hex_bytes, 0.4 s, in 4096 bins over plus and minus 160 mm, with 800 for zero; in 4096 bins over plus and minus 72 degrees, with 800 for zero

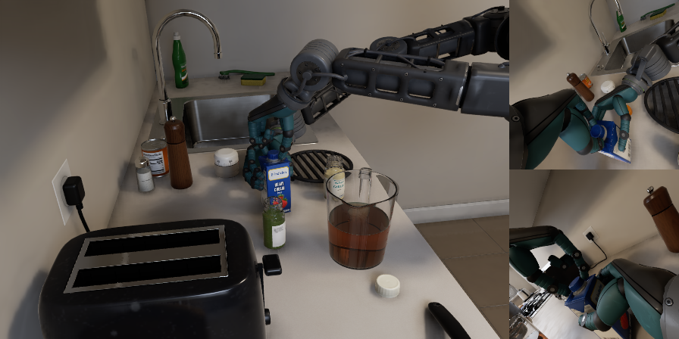R 19 440 831, 25 28 -93, -96 -3 -27, 47, tips 19 12 124, 22 74 126, 4 74 126, -13 74 122. L 20 384 833, 0 100 1, 81 1 -59, 14, tips 15 -26 125, 15 -66 126, 7 -43 74, -10 -40 66. Camera 525, -2 45 89, 100 5 0

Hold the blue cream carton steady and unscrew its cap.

800800800800800800AAE8008008008008008008008008008008008007F78097FB8047FC419FFF81472E7CE81C87E7D18018017D88008027DE
